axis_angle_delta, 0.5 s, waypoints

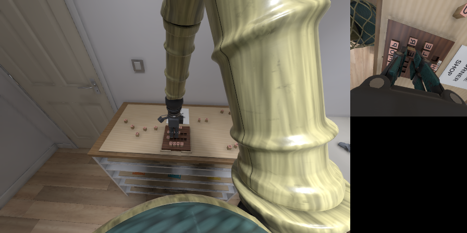R 557 -198 87, 0 1 -100, 90 -43 -1, 19. Head -22 41. Camera 128 -32 621, 70 -28 -66, -37 -93 0

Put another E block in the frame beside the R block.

position: 0.0 0.1 -2.4; rotation: -0.03 0.08 -1.00 0.4; gripper: 0.0
head: 0.2 0.0
